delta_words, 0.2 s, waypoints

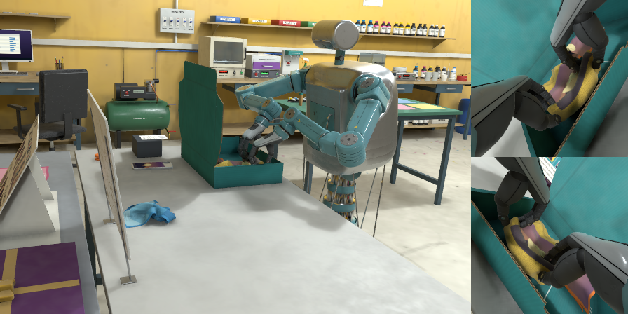R 83 509 1847, -4 100 -3, -80 -5 -60, 21, tips 15 29 124, 21 65 126, 4 65 125. L 122 509 1731, -5 100 0, 100 5 5, 21, tips 15 -29 124, 21 -66 125, 4 -65 125. Base. Camera 568, 1 27 96, 100 -5 0

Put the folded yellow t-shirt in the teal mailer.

R up 12 close 11t500509498i500497498m500498499 L right 1 up 11 near 1 tipaway 0 close 4t501500500i500501501m500500499 B500500500
